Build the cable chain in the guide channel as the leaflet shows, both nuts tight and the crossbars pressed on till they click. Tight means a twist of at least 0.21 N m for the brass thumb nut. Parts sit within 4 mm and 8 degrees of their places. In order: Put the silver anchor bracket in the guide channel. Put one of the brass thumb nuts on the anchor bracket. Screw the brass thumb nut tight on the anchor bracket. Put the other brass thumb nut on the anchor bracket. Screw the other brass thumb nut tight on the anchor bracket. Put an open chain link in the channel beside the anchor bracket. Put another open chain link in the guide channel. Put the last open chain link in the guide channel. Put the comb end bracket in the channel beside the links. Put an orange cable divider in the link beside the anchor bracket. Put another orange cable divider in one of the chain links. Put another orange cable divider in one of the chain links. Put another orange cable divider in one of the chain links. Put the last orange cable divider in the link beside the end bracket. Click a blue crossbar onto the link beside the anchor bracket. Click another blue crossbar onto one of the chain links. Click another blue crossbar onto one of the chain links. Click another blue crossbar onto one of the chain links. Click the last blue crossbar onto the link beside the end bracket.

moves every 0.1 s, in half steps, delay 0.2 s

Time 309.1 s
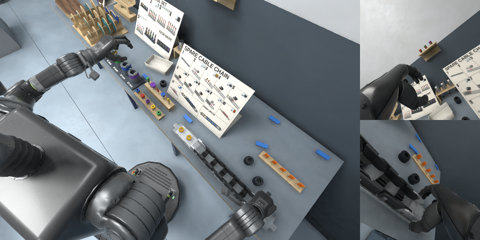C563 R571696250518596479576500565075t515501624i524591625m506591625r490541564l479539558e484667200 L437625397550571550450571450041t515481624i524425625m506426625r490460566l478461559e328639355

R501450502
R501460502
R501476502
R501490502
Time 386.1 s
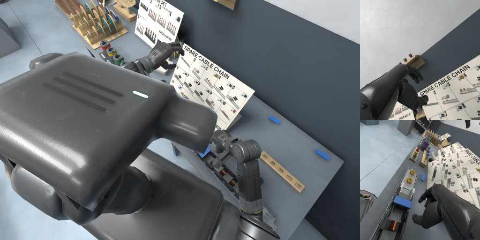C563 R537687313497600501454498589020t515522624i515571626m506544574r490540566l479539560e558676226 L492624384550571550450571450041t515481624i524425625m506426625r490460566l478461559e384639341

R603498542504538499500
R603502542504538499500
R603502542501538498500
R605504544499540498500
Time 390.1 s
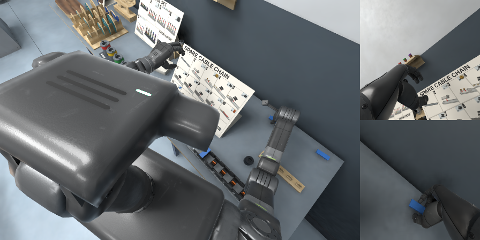C563 R620703353500600500569500572014t515526624i515567626m506544574r490540566l479539560e566664266 L492624384550571550450571450041t515481624i524425625m506426625r490460566l478461559e384639341

Rt500504500i500494500
Rt500504500i501494500
Rt500504499i501494498
Rt501512496i502488495m500500497r500500498l500500498
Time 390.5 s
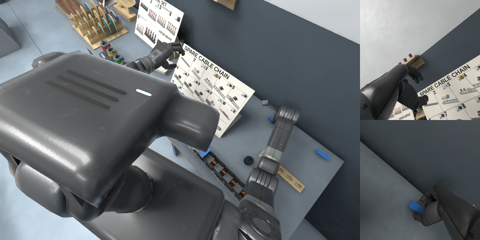C563 R620703353500600500569500572009t515529625i515563626m506544574r490540566l479539560e566664266 L492624384550571550450571450041t515481624i524425625m506426625r490460566l478461559e384639341

Rt502519493i503482492r500500497
Rt502520493i503482493m500500497r500500497l501500497
Rm500500497r500500497
Rm500500497r500500497l501501497
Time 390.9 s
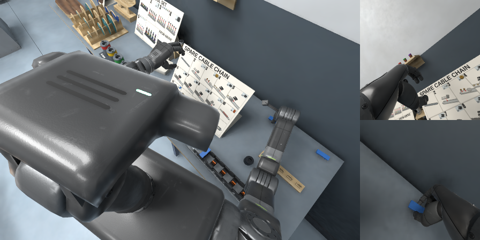C563 R620703353500600500569500572007t515530624i516561625m506544571r490540563l479539557e566664266 L492624384550571550450571450041t515481624i524425625m506426625r490460566l478461559e384639341

Ri503481493m500500497r500500497
Rm500500497r500500497l500500498
Rm500500497r500501497l500500498
R501492498
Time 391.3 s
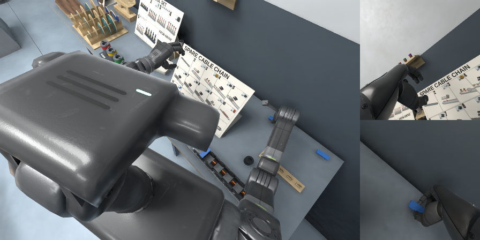C563 R620703353500600500569500572007t516530624i515561625m507544568r490540560l479540554e566664266 L492624384550571550450571450041t515481624i524425625m506426625r490460566l478461559e384639341

R501482498m500500497r499501498l500501498
R496466495500496500500
R489452491500488500500
R471448477500474500500m500501498r500501499l500501499
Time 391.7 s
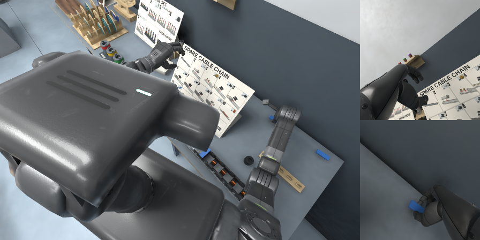C563 R620700353500600500569500573007t516530624i515561625m507544564r490541557l479541552e567664266 L492624384550571550450571450041t515481624i524425625m506426625r490460566l478461559e384639341

R445456459498460501500
R425470446498454501500
R415484440499452502500
R413492439499454502500
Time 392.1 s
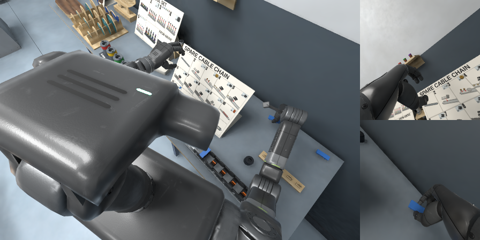C563 R609691346501600500549500587008t516530624i515561625m507545562r490542556l478541551e568667257 L492624384550571550450571450041t515481624i524425625m506426625r490460566l478461559e384639341

R413496439499456502500
R411498439499456502500
R413500439498458501500
R411502439498460501500
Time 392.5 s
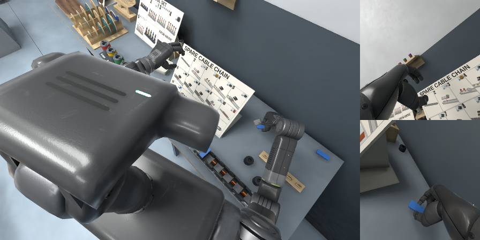C563 R591690333500600499519501598008t516530624i515561625m507545562r490542556l478541551e566672242 L492624384550571550450571450041t515481624i524425625m506426625r490460566l478461559e384639341

R411502439499460502500
R411500439499462502500e483508445
R411498439499462502500e483506447
R411496439499462502500e486504448
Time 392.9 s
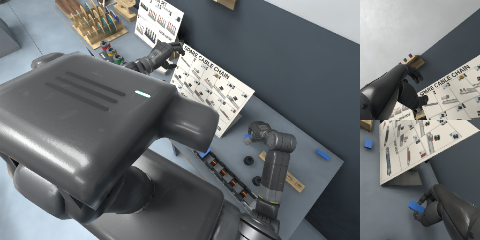C563 R573690321501600499490501600008t516530624i515561625m507545562r490542556l478541551e563674229 L492624384550571550450571450041t515481624i524425625m506426625r490460566l478461559e384639341

R411496441501464502500
R411494441501464502500
R411492441501464502500
R414492443499466502500
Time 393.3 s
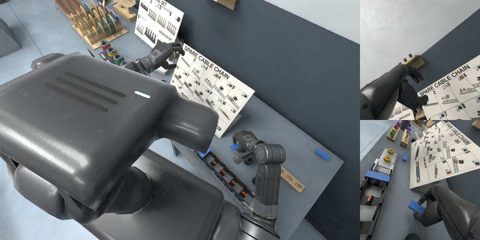C563 R554689308501600500465501594008t516530624i515561625m507545562r490542556l478541551e560674218 L492624384550571550450571450041t515481624i524425625m506426625r490460566l478461559e384639341

R414490443499464502500e487496466
R425494452501466502500
R445504467501470502500
R470512481498480501500
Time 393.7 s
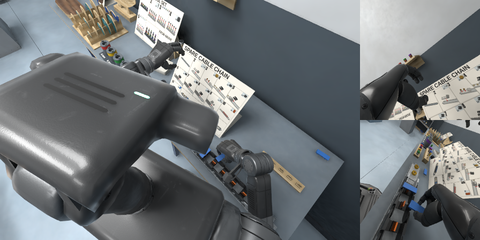C563 R536687297501600500442500582008t516530624i515561625m507545562r490542556l478541551e558673211 L492624383550571550450571450041t515481624i524425625m506426625r490460566l478461559e384639341

R490514492498490501500
R499512498
hold
hold
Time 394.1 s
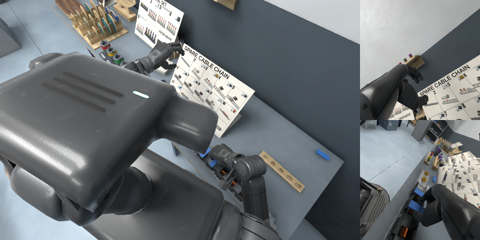C563 R532690294501600500434501576008t516530624i515561625m507545562r490542556l478541551e558673209 L492624384550571550450571450041t515481624i524425625m506426625r490460566l478461559e384639341

hold
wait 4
R503500503
hold
hold
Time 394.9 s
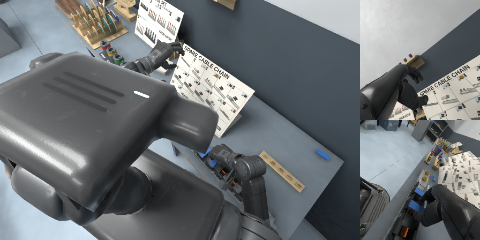C563 R532690294500600500435501576008t516530624i515561625m507545562r490542556l478541551e558673209 L492624383550571550450571450041t515481624i524425625m506426625r490460566l478461559e384639341

hold
R501502502
R499504502501498502500
R499506502
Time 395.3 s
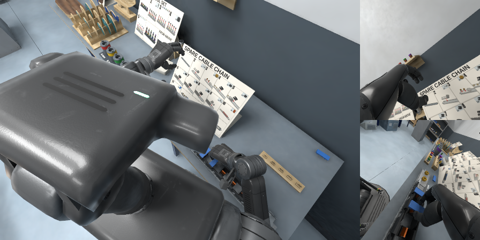C563 R532690295500600500435501576008t516530624i515561625m507545562r490542556l478541551e558673209 L492624383550571550450571450041t515481624i524425625m506426625r490460566l478461559e384639341

R501508502500498500500
R501510502500498500500
R501510502
R500510500
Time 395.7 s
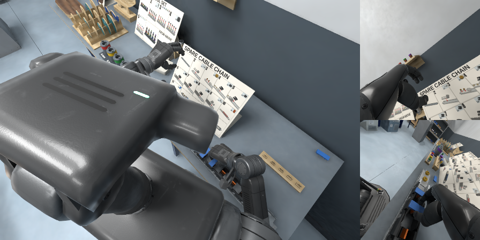C563 R532692296500600500433500575008t516530624i515561625m507545562r490542556l478541551e558673209 L492624383550571550450571450041t515481624i524425625m506426625r490460566l478461559e384639341

R502506499
hold
hold
hold
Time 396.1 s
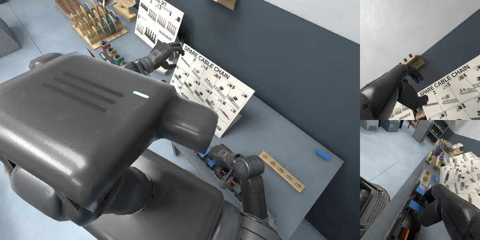C563 R532694296500600500433500575008t516530624i515561625m507545562r490542556l478541551e558673208 L492624383550571550450571450041t515481624i524425625m506426625r490460566l478461559e384639341

R502502501
R502506501
R501508502
R501510502
R501510502
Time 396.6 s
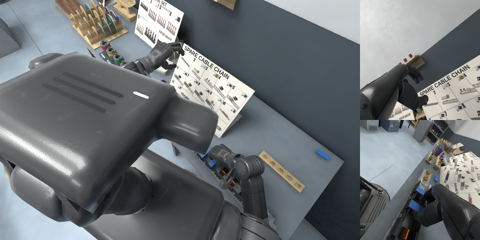C563 R532694295500600500433500575008t516530624i516561625m507545562r490542556l478541551e558673208 L492624383550571550450571450041t515481624i524425625m506426625r490460566l478461559e384639341

R502510501500500500500t501520494i503483494r500501499
hold
hold
R502500501 L503498503
hold
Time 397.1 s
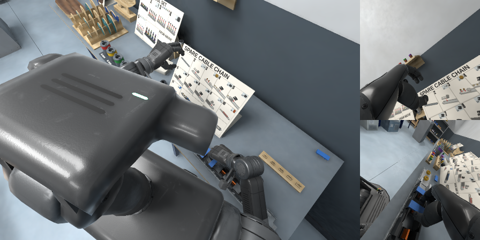C563 R532694295500600500433500574008t516529624i516560625m507545562r490543556l478542551e557673208 L492624383550571550450571450041t515481624i524425625m506426625r490460566l478461559e384639341

hold
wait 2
R502500501 L502496499
hold
L502498501
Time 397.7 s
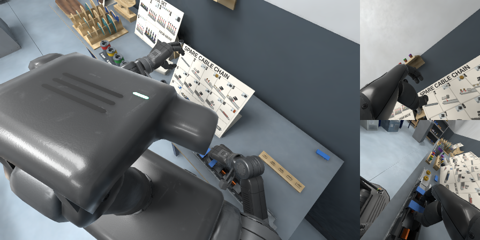C563 R532694295500600500433500575008t516529624i516561625m507545562r490543556l478542551e558673208 L492624383550571550450571450041t515481624i524425625m506426625r490460566l478461559e384639341

hold
L502496501
R502500501
hold
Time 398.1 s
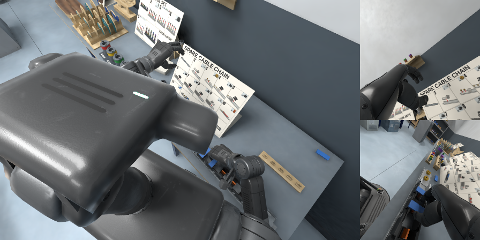C563 R532694295500600500433500575008t516530624i516561625m507545562r490543556l478542551e558673208 L492623383550571550450571450041t515481624i524425625m506426625r490460566l478461559e384639342

hold
Rt500516495i502486495
Rt500506499i501494499
Rt500499500i500501500
Rt500499500i500501500
Rt500499500i500502500
Rt500498500i500502500
Rt500495500i500506500m500500501r500500501l500500501
R500498500t499494500i499507500m500499505r500499504l500499503
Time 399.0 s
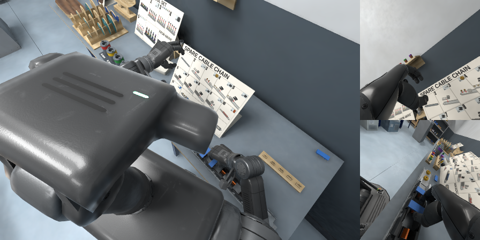C563 R532694296500600500433500575012t516527624i516563626m507545562r490543556l478542551e558673208 L492623384550571550450571450041t515481624i524425625m506426625r490460566l478461559e384639342

Rt499497500m500498507r500497505
Rm500498508r500498506l501498505
Ri500501500m499500506r500499503l500500503
R500494500m500500502r500500502l500500503
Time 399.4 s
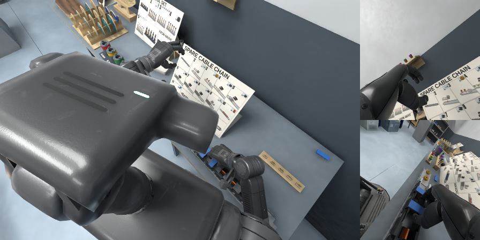C563 R532694296500600500433500575020t515522624i515570626m507543568r490540560l478540554e558673208 L492623384550571550450571450041t515481624i524425625m506426625r490460566l478461559e384639342

R501486502m500500502r500500502l500500502
R509470504500508500500m500500502
R522454506500520500500r500500502l500500501
R554450514502532501500r500500502l501500501
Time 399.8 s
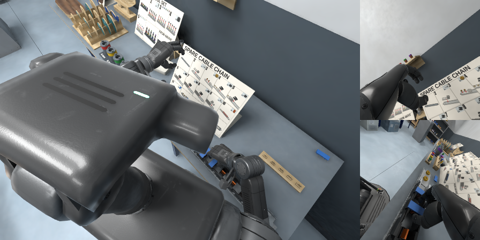C563 R532692296500600500434500575020t515522624i515571626m507543573r490540564l478540558e558673209 L492623384550571550450571450041t515481624i524425625m506426625r490460566l478461559e384639342

R581456521502540501500
R598468525501542502500e514498513
R604478525501540502500l500499501e514498515
R606484525502536499500e518496514
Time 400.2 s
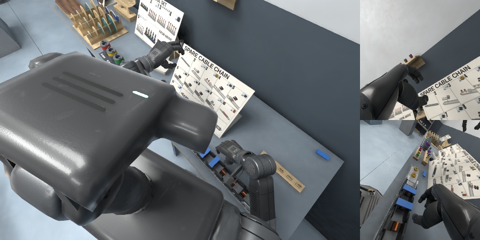C563 R544682299499600502454498589020t515522624i515571626m506543574r490540566l479540559e561672212 L492623384550571550450571450041t515481624i524425625m506426625r490460566l478461559e384639342

R606488523501534498500
R605492519501534498500
R607494518502532499500
R606496516500530500500
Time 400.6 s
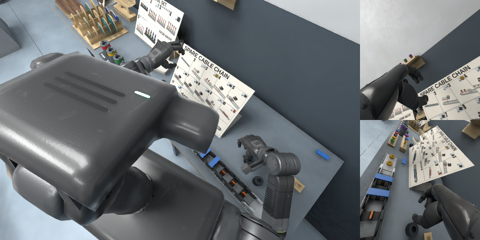C563 R567679304499600502479497598020t515522624i515571626m506543574r490540566l479539560e566671215 L492623384550571550450571450041t515481624i524425625m506426625r490460566l478461559e384639342

R608498516500530500500
R608502514499530498500e518494522
R606504510499530498500e517494522
R608506508499530498500e518490522
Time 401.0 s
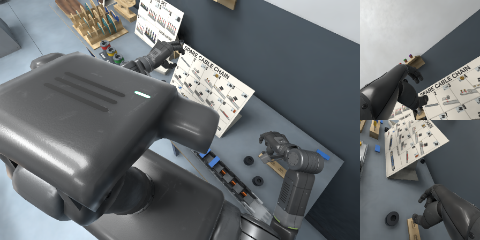C563 R589679308499600503501497600020t515522624i515571626m506543574r490540566l479539560e571669219 L492623384550571550450571450041t515481624i524425625m506426625r490460566l478461559e384639342

R609506505499528498500e523488523
R609508503499528498500
R606512502499528498500
R606512500499528498500
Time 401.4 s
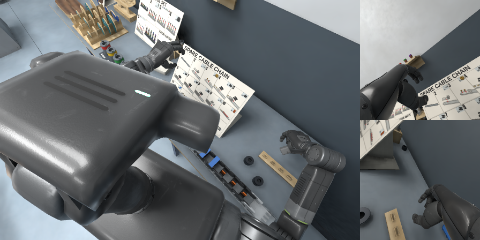C563 R612681309500600502522498598020t515522624i515571626m506543574r490540566l479539560e576666224 L492623384550571550450571450041t515481624i524425625m506426625r490460566l478461559e384639342

R605514498499526498500
R605516496499526498500
R604518494499528498500
R605520490498528499500
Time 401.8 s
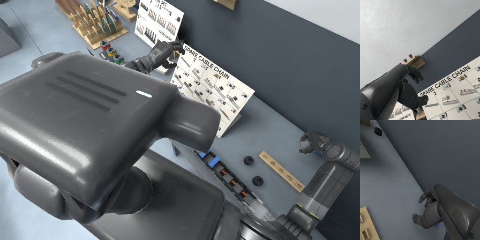C563 R634684309500600501540499592020t515522624i515571626m506543574r490540566l479539560e582662230 L492623384550571550450571450041t515481624i524425625m506426625r490460566l478461559e384639342

R603522488498528501500
R592526487499528498500
R579528487499528498500
R551522490499522498500
